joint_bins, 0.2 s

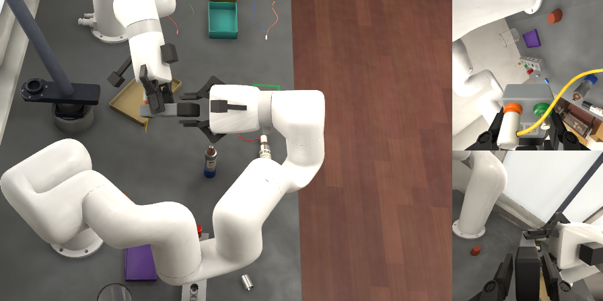R joints 132 -75 -92 108 -4 113 -139, 301 -152 1048, -97 10 -22, -5 81 58, 44. L joints 36 -6 28 160 -12 -36 -111, 238 -130 1036, 29 -82 -49, 34 56 -75, 53. Camera 339 -1096 2207, 3 59 -81, 100 3 6

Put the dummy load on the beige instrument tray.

132 128 128 120 128 132 128 179 131 126 136 132 143 126 123 126
